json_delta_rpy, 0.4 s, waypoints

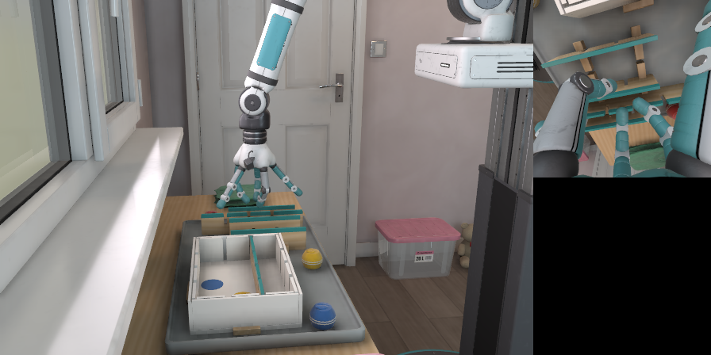R 568 -29 858, 1 0 -100, 50 -87 0, 31, tips 0 -24 146, 113 -37 129, 14 19 146, -14 19 146, -110 -35 132. Base. Camera 512 1178 1256, 2 -96 -27, -100 -2 -1

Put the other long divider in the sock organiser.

{"arm": {"position": {"x": 2.7, "y": -61.2, "z": -9.7}, "rotation": {"roll": -0.4, "pitch": 0.2, "yaw": -17.3}, "thumb": {"thumb_x": 0.0, "thumb_y": -0.4, "thumb_z": -0.4}, "index": {"index_x": -0.2, "index_y": 0.0, "index_z": 0.4}, "middle": {"middle_x": -0.2, "middle_y": 0.0, "middle_z": 0.2}, "ring": {"ring_x": 0.0, "ring_y": 0.2, "ring_z": 0.0}, "little": {"little_x": -3.1, "little_y": -0.9, "little_z": -3.2}}, "base": {"forward": -0.1, "left": 0.0, "turn_left": 0.0}}
